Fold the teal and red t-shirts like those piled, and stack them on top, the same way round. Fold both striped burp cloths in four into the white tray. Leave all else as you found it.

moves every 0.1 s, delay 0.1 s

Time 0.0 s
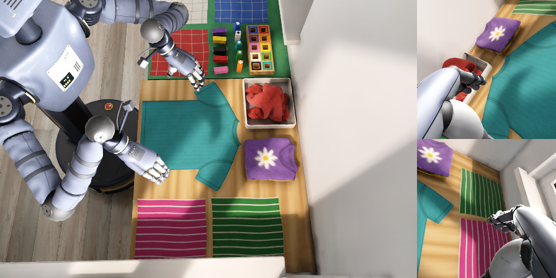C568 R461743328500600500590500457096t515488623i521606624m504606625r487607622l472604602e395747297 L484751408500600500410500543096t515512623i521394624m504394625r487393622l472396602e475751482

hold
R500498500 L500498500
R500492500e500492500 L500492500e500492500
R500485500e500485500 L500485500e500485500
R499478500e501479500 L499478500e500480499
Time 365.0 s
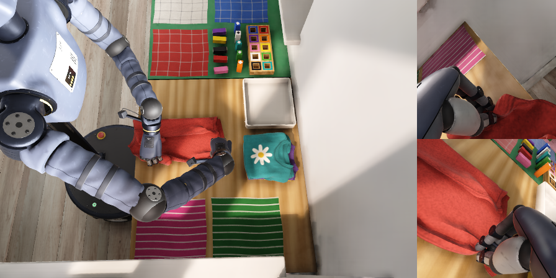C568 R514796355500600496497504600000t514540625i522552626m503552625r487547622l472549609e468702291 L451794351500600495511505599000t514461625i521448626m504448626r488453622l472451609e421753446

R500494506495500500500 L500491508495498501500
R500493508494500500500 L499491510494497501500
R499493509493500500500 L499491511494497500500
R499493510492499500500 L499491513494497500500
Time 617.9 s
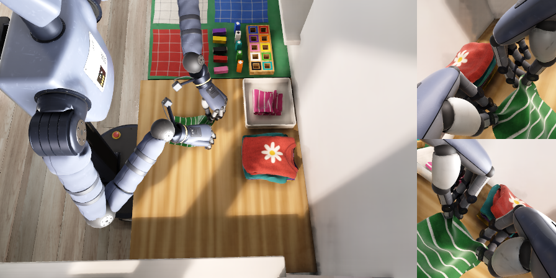C568 R502771363512599511598486514000t519545621i525559626m504556625r487550622l473552609e425751293 L509771382497597475425514564000t515463626i522449626m502452626r487454622l472451609e481696483

R503482508499498498500 L503481509499498498500e496487510
R503483508499498498500 L502482509499498498500e496488509
R503483508500498498500 L502482509499498498500
R504482509500498498500 L502482510500498498500
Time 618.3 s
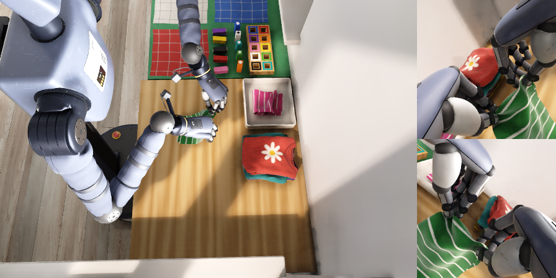C568 R504764367515598510597484517000t519545621i525559626m504556625r487550622l473552609e429752297 L510763386500596474424517562000t515463626i522449626m502452626r487454622l472451609e480690487

R505481510499498498500 L503481511500498498500
R505481511499497499500e520499510 L504480512499497498500
R506481512499497498500e521498510 L505480513499497498500
R508481513500497498500 L505480514500497498500
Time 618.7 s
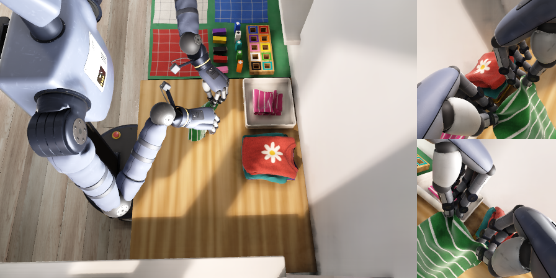C568 R506756371517598510596481520000t519545621i525559626m504556625r487550622l473552609e436752301 L512755390504596473422520559000t515463626i522449626m502452626r487454622l472451609e476686492

R509481514500496498500 L506480515500497498500
R509481514499496498500 L507481515499496498500
R510481514499496498500 L507481515499496498500
R511482515500496498500 L508482515500496498500
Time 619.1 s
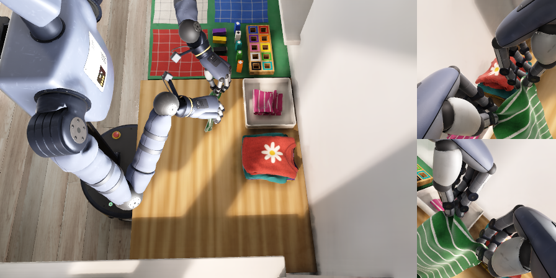C568 R509747377519598510594479526000t519545621i525559626m504556625r487550622l473552609e445751307 L514746396509596472420523555000t515463626i522449626m502452626r487454622l472451609e472681498

R511484514500496498500 L508483515500497498500
R511486513500496498500e523491505 L508485514500497498500
R511487512500497498500e526487499 L509487513500496498500
R512490511500497498500e522489501 L510489512499496499500
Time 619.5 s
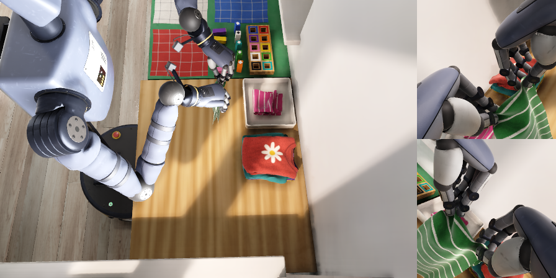C568 R514740383522597511592476531000t519545621i525559626m504556625r487550622l473552609e454749312 L518739403513595473418526550000t515463626i522449626m502452626r487454622l472451609e467676502

R512492510500497498500e516492504 L510491511499497499500
R511493510500497499500e516490501 L509493510500497499500
R511494509500497499500e518487496 L509495510500497499500
R512496508500497499500e515489497 L510496509500497498500
